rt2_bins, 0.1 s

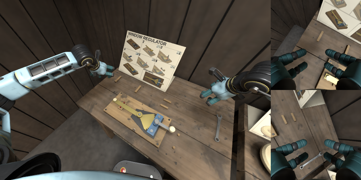R 475 -275 992, 48 1 -88, 64 -69 34, 36, tips 19 -27 111, 19 26 110, -19 26 111, -19 -26 111. L 561 266 946, 49 -4 -87, 6 -100 8, 40, tips 19 28 112, 19 -28 113, -19 -28 112, -19 28 112. Base. Camera 129 12 1370, 62 11 -77, 17 -99 0

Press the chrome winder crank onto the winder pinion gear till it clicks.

0 128 128 128 128 128 128 172 128 128 128 128 128 128 128 128 128 128 128 128 128 128 128 128 128 128 164 128 128 128 128 128 128 128 128 128 128 128 128 128 128 128
